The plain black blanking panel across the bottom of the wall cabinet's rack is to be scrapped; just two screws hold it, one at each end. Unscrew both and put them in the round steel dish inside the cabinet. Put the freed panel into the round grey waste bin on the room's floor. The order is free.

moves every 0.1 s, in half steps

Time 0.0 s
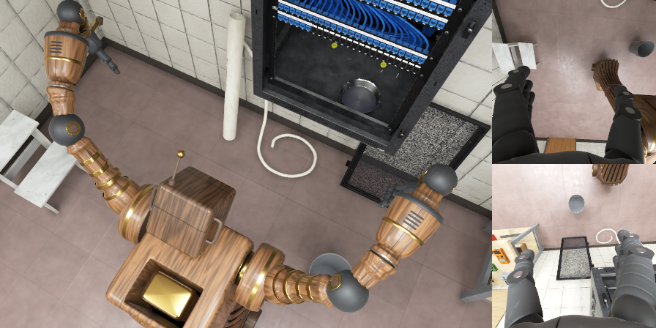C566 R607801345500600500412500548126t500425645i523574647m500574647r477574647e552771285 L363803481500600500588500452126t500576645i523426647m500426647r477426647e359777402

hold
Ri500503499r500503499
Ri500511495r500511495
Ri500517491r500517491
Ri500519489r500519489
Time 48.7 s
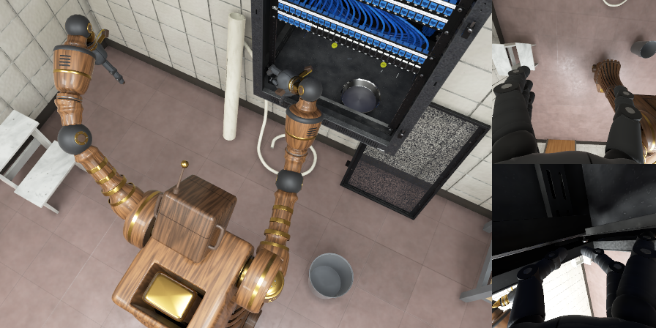C566 R514829479453562563547578459021t500480645i523598634m500519646r477598634e527858390 L363818481500600500588500452126t500576645i523426647m500426647r477426647e359792402

R496542512
R496536507i500504496r500504496
R496526504
R495518502t500504499i500502498m500495499r500502498
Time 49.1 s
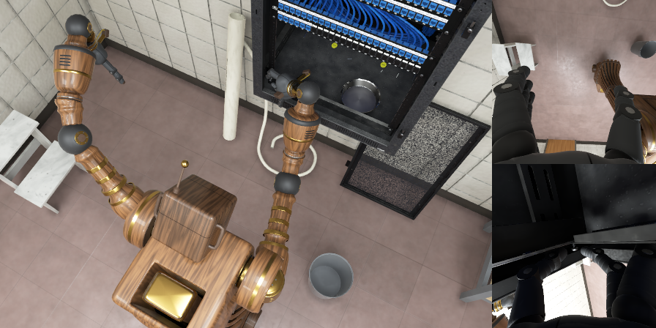C566 R513837481453562563547578459021t500480645i523599633m500519646r477599633e525865390 L363818481500600500588500452126t500576645i523426647m500426647r477426647e359792402

R496510500t500503500i500503497m500498500r500503497
R497506501t500506498i500503497m500492497r500503497
Rt500514495i500501499m500479491r500501499
Rt500521491i500498502m500469484r500497502
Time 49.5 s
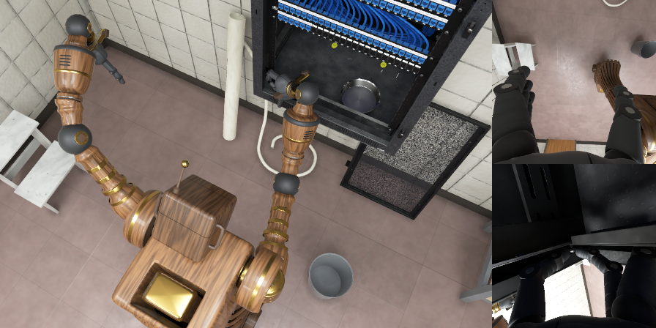C566 R513838481453562563547578459005t500486643i523597634m500509643r477597634e524866390 L363818481500600500588500452126t500576645i523426647m500426647r477426647e359792402

Rt500515493i500495504m500480490r500495504
Rt500513495i500494504m500484493r500494504
R499500502t500510496i500495504m500487494r500497502
R496500504t500511496m500484493r500498501
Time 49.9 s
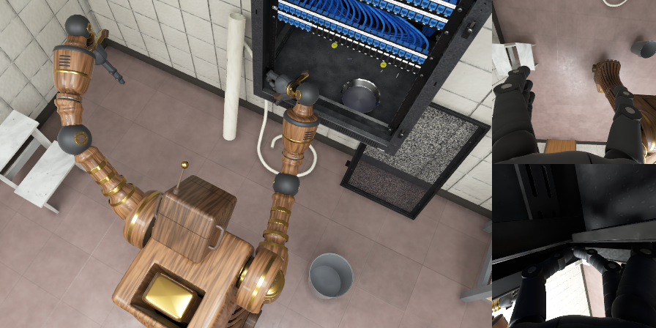C566 R512837480453562563548578459000t500490642i523591639m500507643r477588641e525866390 L363818481500600500588500452126t500576645i523426647m500426647r477426647e359792402

R494500508i500495503
R496496507t500506498i500497502m500487494r500502499
R500494504t500501500i500497502m500491496
R506504501500500500500t500499501i500497502m500494498r500503498
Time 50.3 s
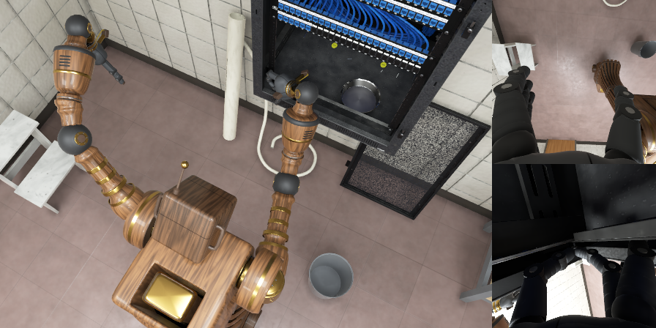C566 R512837480453562563548578459000t500493641i523588641m500509644r477587642e524865390 L363818481500600500588500452126t500576645i523426647m500426647r477426647e359792402

R513514497t500497502i500498501m500497499
R509516500i500501499m500499501r500503498
R504516506t500499501i500504497m500502501r500505496
R497518510t500500501m500504502r500508495
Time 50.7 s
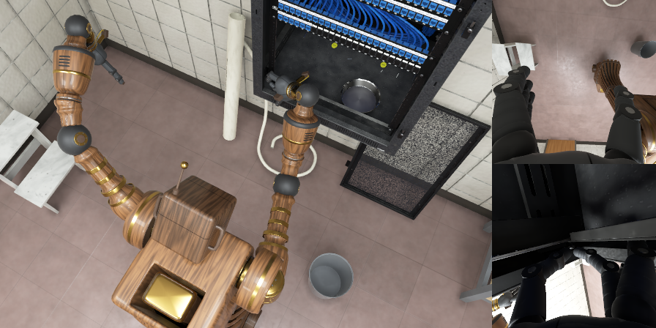C566 R513838480453561563548578460003t500487644i523585642m500507644r477588641e525867390 L363818480500600500588500452126t500576645i523426647m500426647r477426647e359792402

R495518511i500505496r500508494
R489508513t500501500i500507495m500503501r500509494
R488492510i500508495r500508494
R495482502t500499500i500514490m500504501r500510491
